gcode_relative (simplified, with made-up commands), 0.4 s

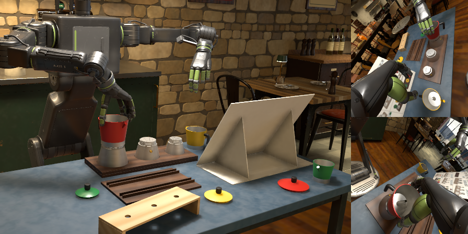R 479 -111 170, 1 -1 -100, -29 96 -1, 94, tips 14 -11 123, 21 98 125, 4 98 125, -13 94 122, -28 95 107. L 470 251 252, -1 0 -100, -64 77 1, 44, tips 16 -17 124, 23 -76 125, 6 -76 125, -10 -40 66, -21 -39 60. Base. Camera 1705 -846 567, -75 61 -26, 62 78 6

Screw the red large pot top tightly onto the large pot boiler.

T1 G91 G1 X2.3 Y0.4 Z0.0 A0.3 B-0.1 C-37.0 S79.6
T1 M100 (thumb) 1.1 2.6 0.9
T1 M100 (middle) -0.3 1.0 0.6
T1 M100 (ring) 0.0 -2.1 0.0
T1 M100 (little) 1.0 -2.1 1.0
T2 G91 G1 X-0.1 Y0.4 Z-0.1 A0.0 B0.0 C0.0 S44.7
